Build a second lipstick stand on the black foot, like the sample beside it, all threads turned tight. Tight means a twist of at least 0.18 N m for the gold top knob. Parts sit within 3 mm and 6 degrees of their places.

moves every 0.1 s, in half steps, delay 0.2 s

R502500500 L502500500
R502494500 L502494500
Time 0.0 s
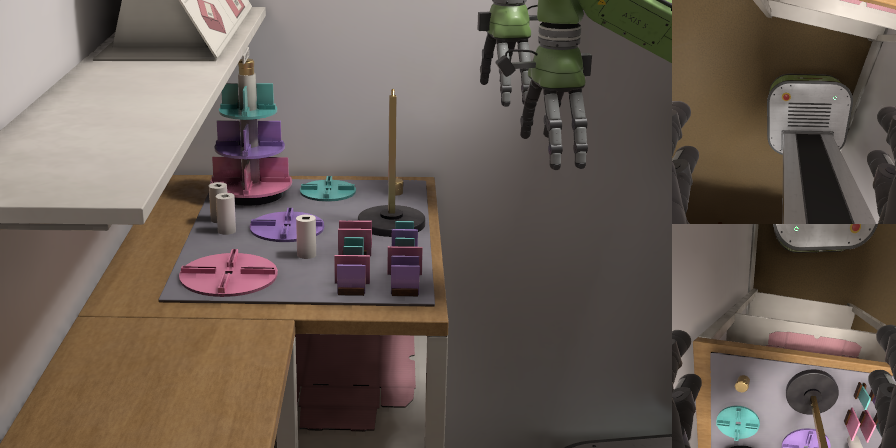C522 R573624717500600500512500401126t518426647i518574647m482574647r482426647e644588729 L578624635500600500488500599126t518574647i518426647m482426647r482574647e650588630

R502478500e500480500 L502480500e500480500
R502462500e500464500 L502462500e500464500
R502452500e498454500 L502450500e498456500
R502450500e498454500 L502450500e498456500
R500456500e500456500 L500456500e500456500
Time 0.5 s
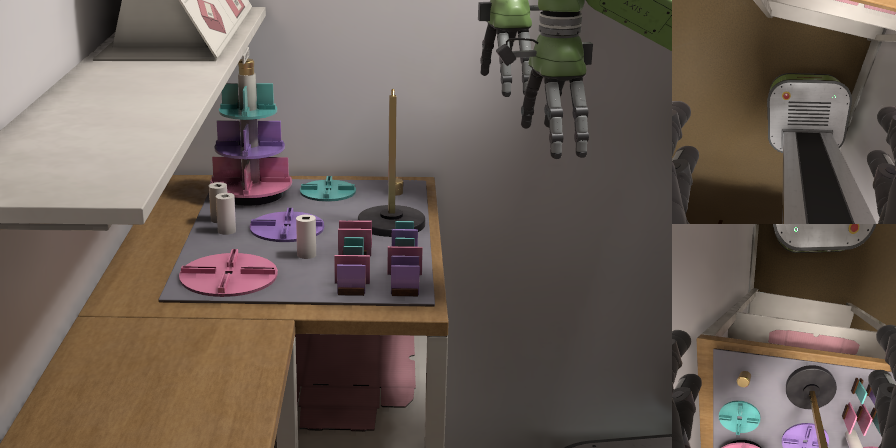C522 R573617717500600500512500401126t518426647i518574647m482574647r482426647e644582729 L578617635500600500488500599126t518574647i518426647m482426647r482574647e650582630

R500470500e502466500 L500470500e502464500
hold
hold
hold
hold
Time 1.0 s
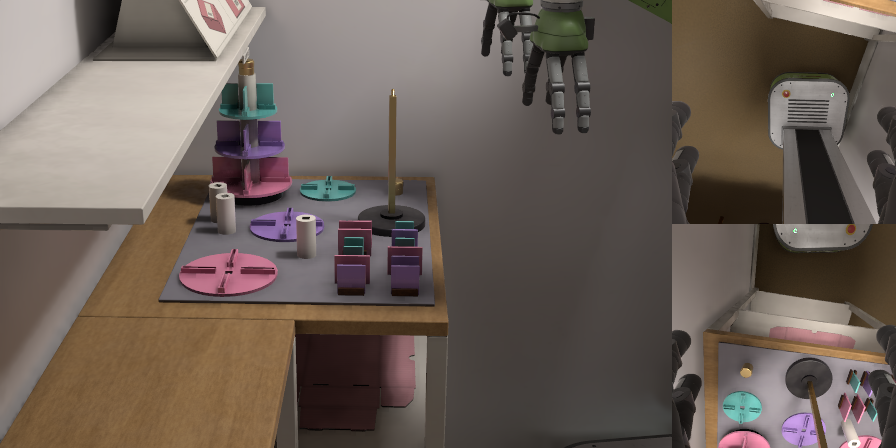C522 R573611717500600500512500401126t518426647i518574647m482574647r482426647e644575729 L578611634500600500488500599126t518574647i518426647m482426647r482574647e650575630

R497510488500510502500 L503498484
R491524473500520504500 L503498464
R484540455501532508500 L501498448
R476552440501542510500e478552498 L498500440
R469564427501552510500e473548494 L500500430
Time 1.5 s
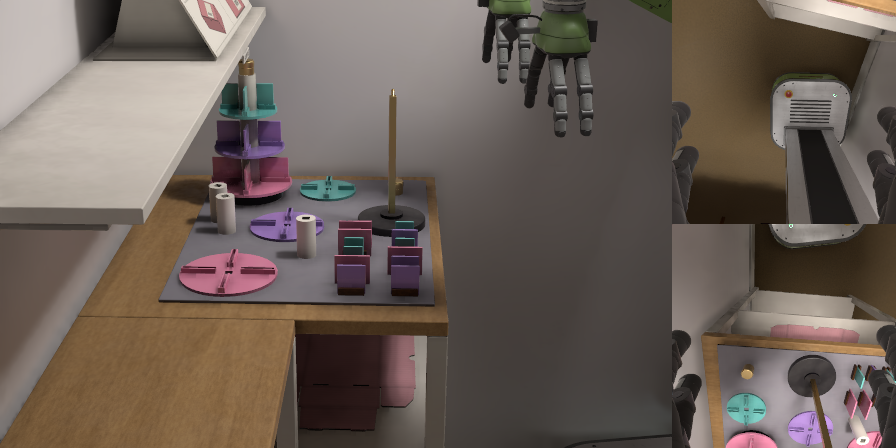C522 R571616712497600501499501400126t518426647i518574647m482574647r482426647e642582729 L578611628500600500488500599126t518574647i518426647m482426647r482574647e650575630

R466572419501558512500e467550489 L501500428e496498500
R466576413501560514500e460554480 L501498444e492498499
R468570417503556514500 L499498472
R481544448501536508500 L501500492
R494514480498514504500
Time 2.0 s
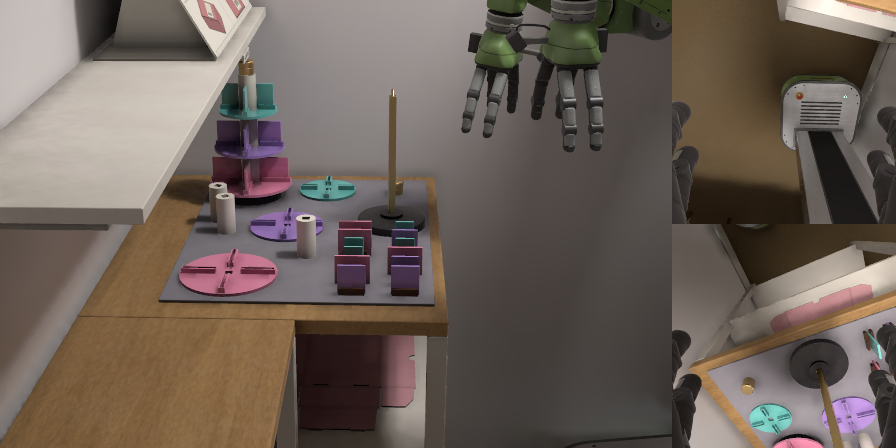C522 R562634692489599508451501413126t518426647i518574647m482574647r482426647e632594725 L578611613500600500488500599126t518574647i518426647m482426647r482574647e648575630

hold
R504498504
hold
hold
R500500502
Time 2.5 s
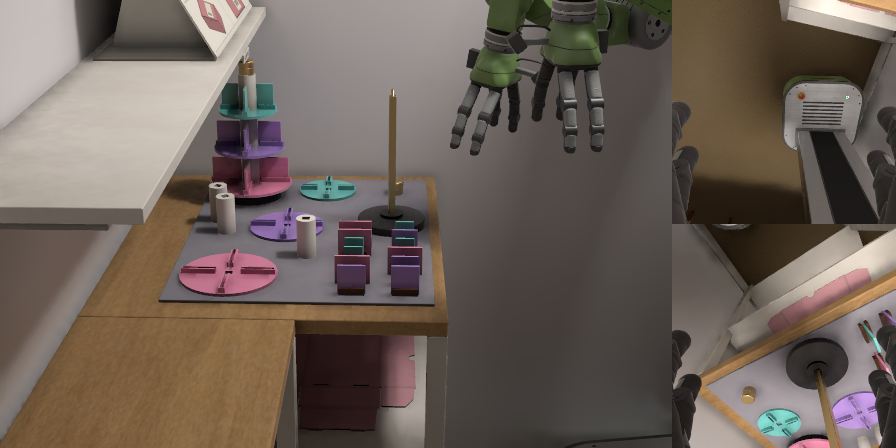C522 R561636689488599508445500416126t518426647i518574647m482574647r482426647e631596724 L578611613500600500488500599126t518574647i518426647m482426647r482574647e648575630

R502500502
L502498502
hold
hold
hold
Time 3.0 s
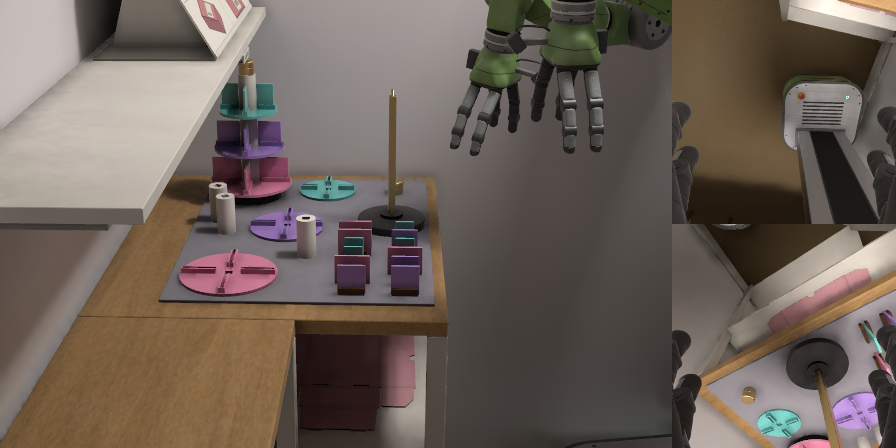C522 R561637689488599508445500416126t518426647i518574647m482574647r482426647e631596724 L578611613500600500488500599126t518574647i518426647m482426647r482574647e648575630

R499506494502506502500 L473524492500494500500
R495514484502512502500 L446548481500486500500
R490520475502516502500 L445548467500480500500
R487524471502520504500e489502491 L460534456500476502500e463516487
R489526471502522504500e482506482 L477524446500474502500e477498486
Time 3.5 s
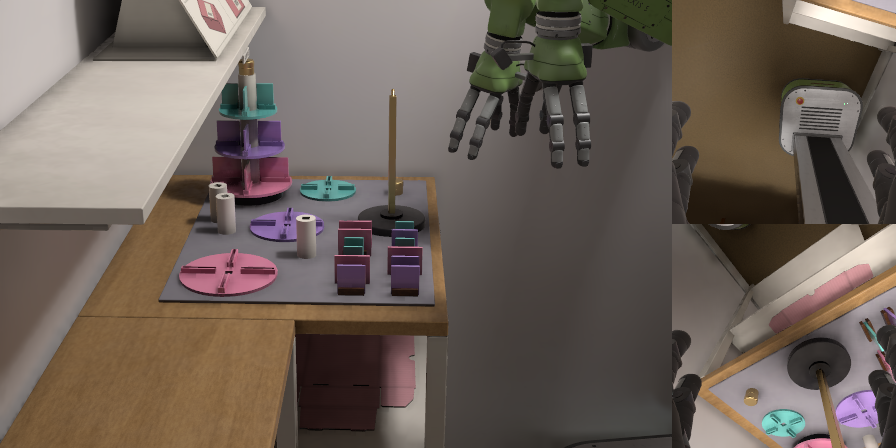C522 R560638687487599510441500419126t518426647i518574647m482574647r482426647e630596723 L571617611501600500482500598126t518574647i518426647m482426647r482574647e643579628

R491524471502520504500e489504489 L487518441498474502500e481494486
R494520476502518504500 L495512442498478502500
R494516480500514504500 L495508450498482502500
R497510490500508502500e489512491 L499506470e491504493
Le498494496
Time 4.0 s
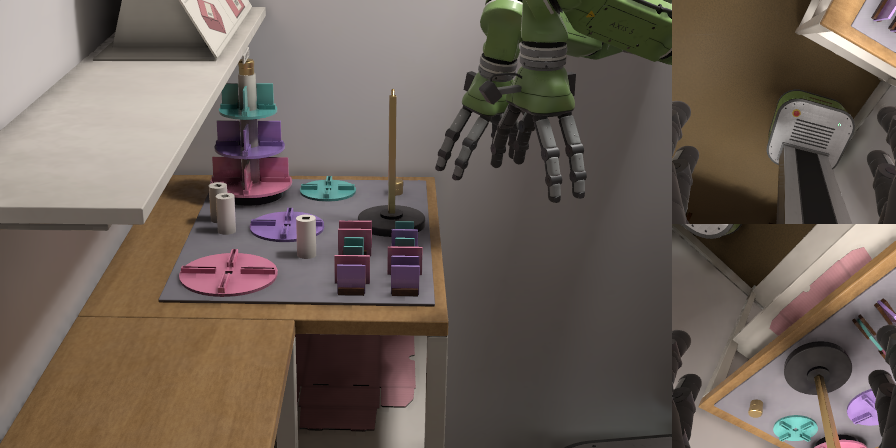C522 R557645680487598515427500431126t518426647i518574647m482574647r482426647e625597719 L566623597500600500461500592126t518574647i518426647m482426647r482574647e635580625

L502498500500500500500
R502498502
hold
hold
hold
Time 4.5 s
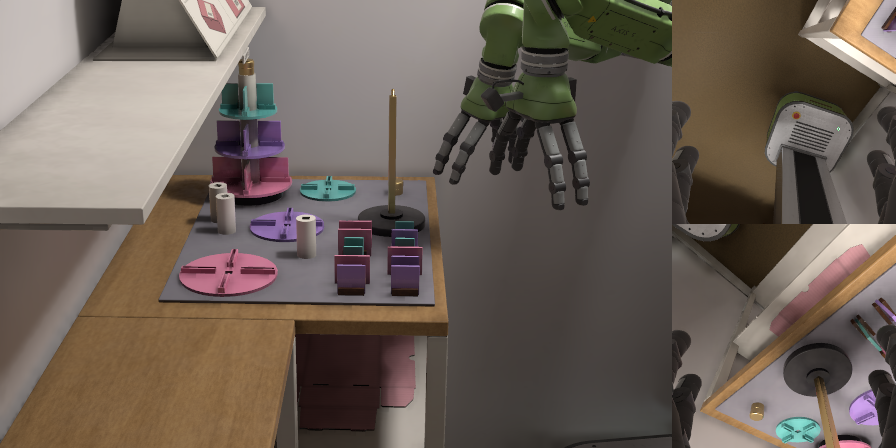C522 R557646679486598515426500433126t518426647i518574647m482574647r482426647e624598717 L565623594500600500459500591126t518574647i518426647m482426647r482574647e634580623

B503502498
B512509491
B524519480
B535527471
B543532465
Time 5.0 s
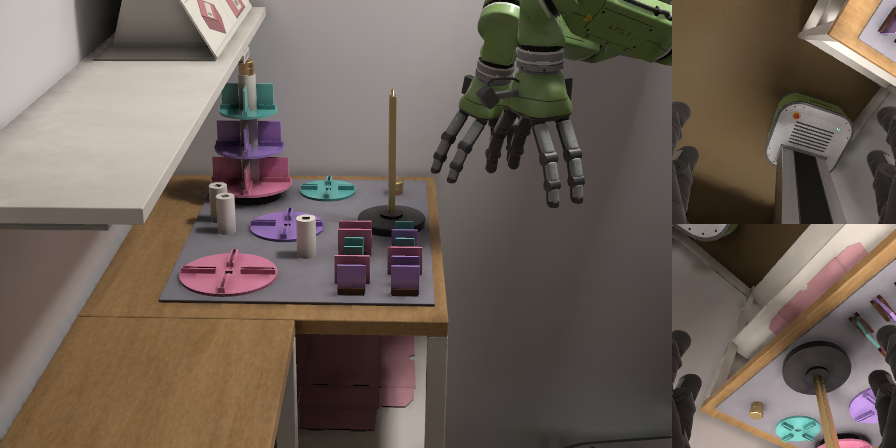C522 R554645679486598515424499435126t518426647i518574647m482574647r482426647e621598714 L560622594499600500461500592126t518574647i518426647m482426647r482574647e628580620

B547535463
B546534464
B540530468
B530523475
B518514485
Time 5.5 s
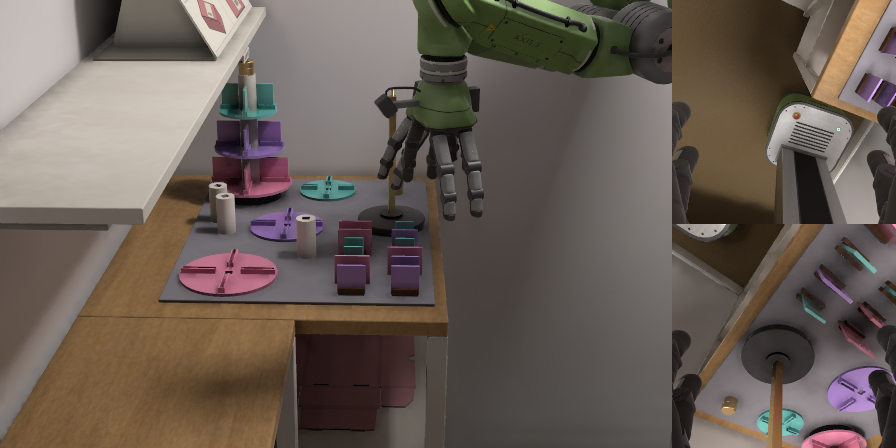C522 R530646672489598517417501445126t518426647i518574647m482574647r482426647e604598700 L526624586501600501473500596126t518574647i518426647m482426647r482574647e600580606

hold
hold
hold
hold
hold
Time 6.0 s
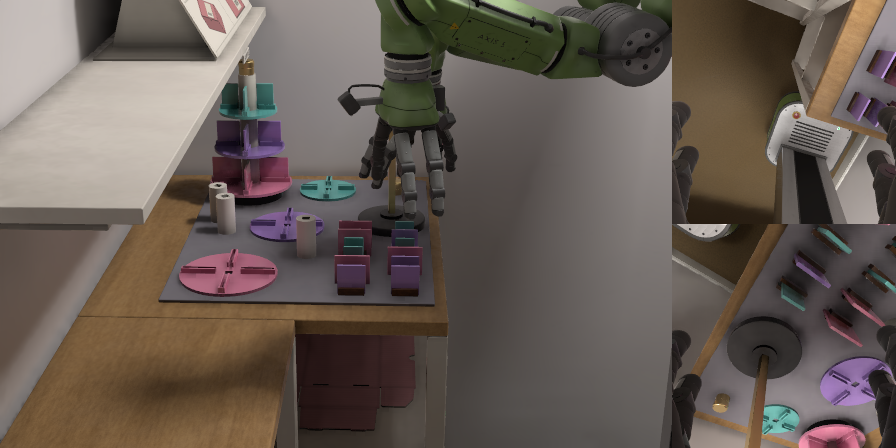C522 R528646673489598517415500447126t518426647i518574647m482574647r482426647e602598698 L522623587500600500476500597126t518574647i518426647m482426647r482574647e595580604

hold
hold
hold
hold
hold
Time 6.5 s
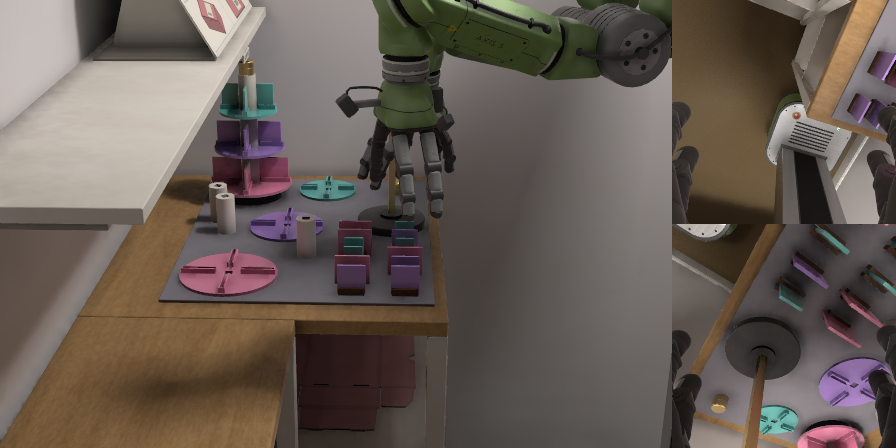C522 R527646672489598517415500447126t518426647i518574647m482574647r482426647e601598698 L520624587500600500476500597126t518574647i518426647m482426647r482574647e594580604

R503500503500502500500t500502500i500499500m500499500r500501500
R499504502500504500500t500507500i500493500m500493500r500507500
R497506503502508501500t500509501i500493501m500493501r500507501
R497506503502510501500t500507502i500488503m500488503r500512503
R497506505501510502500t500499499i500500499m500500499r500500499
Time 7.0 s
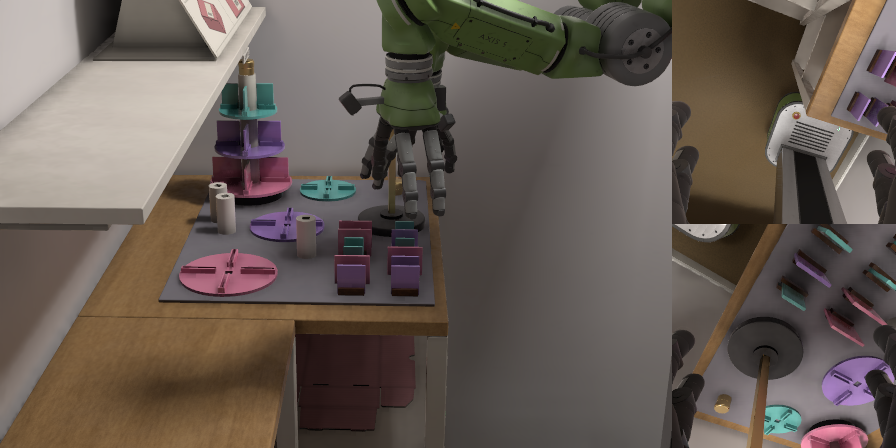C522 R527647673490598518414500450119t518432647i518568647m482568647r482432647e601598698 L521623587500600500476500597126t518574647i518426647m482426647r482574647e594580604

R500508506501510502500t500502499i500496499m500496499r500504499
R500508506502512501500t500507499i500493498m500493498r500507498
R498510507502514501500t500510500i500491499m500491499r500509499
R494510508502516501500t500510500i500489500m500490500r500511500
R494514508504518501500t500508500i500489500m500489500r500511500
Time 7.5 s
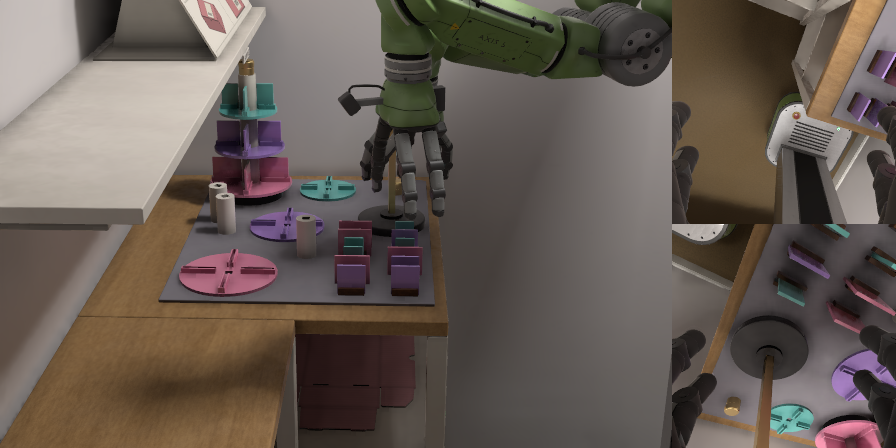C522 R526648674490597521409500458105t518439647i518560647m482559647r482440647e600599697 L521623587500600500475500597126t518574647i518426647m482426647r482574647e594580604

R494514508504520501500t500506500i500488500m500488500r500512500
R494516510503520503500t500505500i500489500m500489500r500511500
R495518512505520503500t500506500i500488500m500488500r500512500
R495518512504522501500t500508500i500488500m500488500r500512500
R493518512504524501500t500509500i500488500m500488500r500512500
